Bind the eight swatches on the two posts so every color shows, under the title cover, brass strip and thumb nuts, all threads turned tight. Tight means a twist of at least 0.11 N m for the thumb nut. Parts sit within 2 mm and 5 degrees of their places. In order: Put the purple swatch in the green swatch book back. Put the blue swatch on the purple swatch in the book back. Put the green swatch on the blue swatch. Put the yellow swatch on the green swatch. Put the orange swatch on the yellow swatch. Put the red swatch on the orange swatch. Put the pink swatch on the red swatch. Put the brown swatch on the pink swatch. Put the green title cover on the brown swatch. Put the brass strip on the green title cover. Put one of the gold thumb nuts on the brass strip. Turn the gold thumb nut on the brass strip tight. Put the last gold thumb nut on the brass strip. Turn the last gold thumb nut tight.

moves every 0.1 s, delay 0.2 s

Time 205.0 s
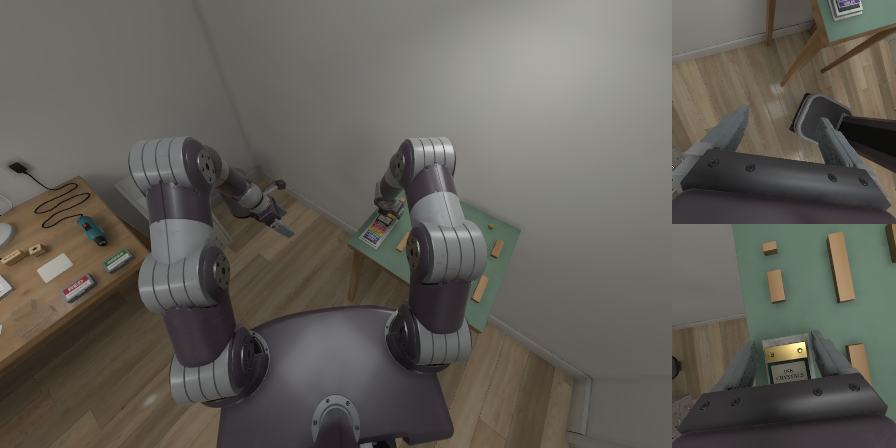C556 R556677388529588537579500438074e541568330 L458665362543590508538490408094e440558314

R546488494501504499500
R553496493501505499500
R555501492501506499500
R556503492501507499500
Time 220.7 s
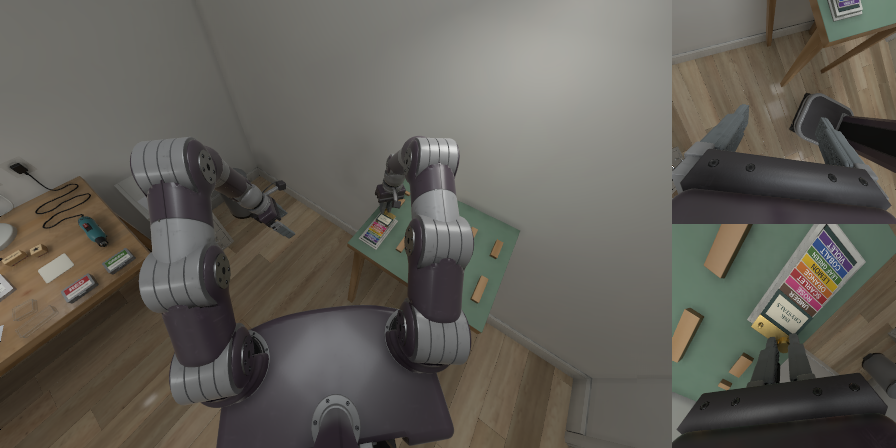C556 R550678389500600500402500480017e547574338 L458666362543590508538490408094e440558315

R500499499500555500500
R500500499500555500500
R499500499501555500500
R500500499501554500500
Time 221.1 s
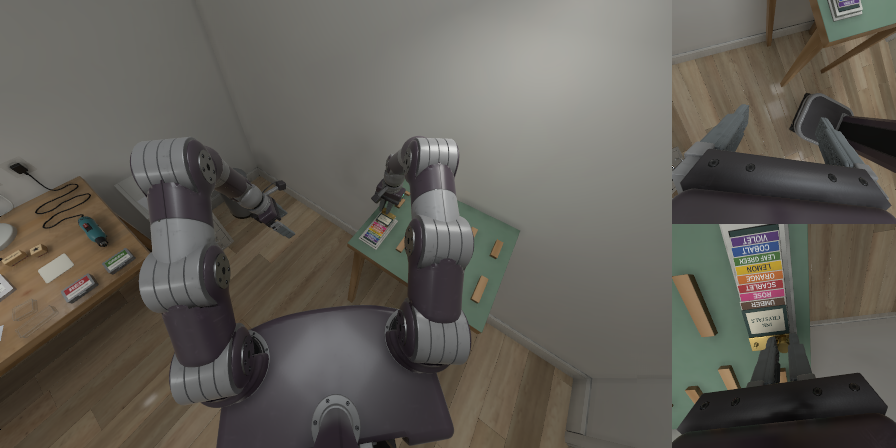C556 R550678389500600500424500565017e547574338 L458666362543590508538490408094e440558315

R500499499500554500500
R500499499500555500500
R500500499500554500500
R500500499500543500500
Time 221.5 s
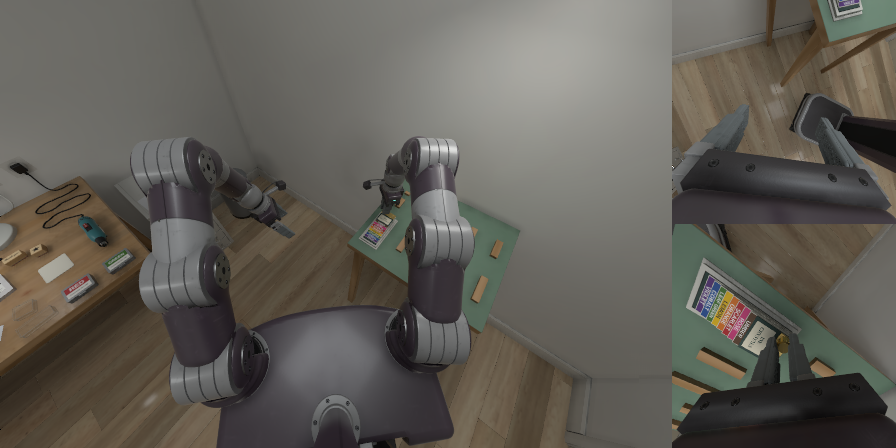C556 R550678389500600500494500600017e547574338 L458666362543590508538490408094e440558315

R500499499500521500500
hold
hold
R500499499500478500510
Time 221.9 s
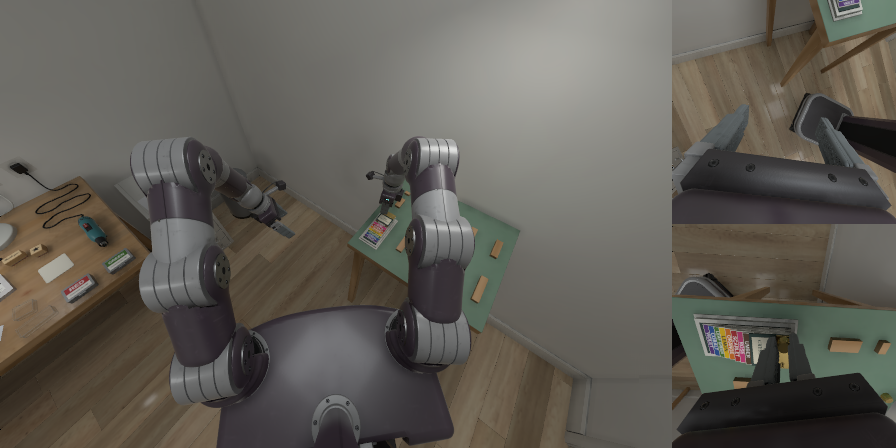C556 R550678389500600500541500591017e547574338 L458666362543590508538490408094e440558315

R500499499500456500500
R500499499500447500500
R500499499500446500500
R500499499500445500500
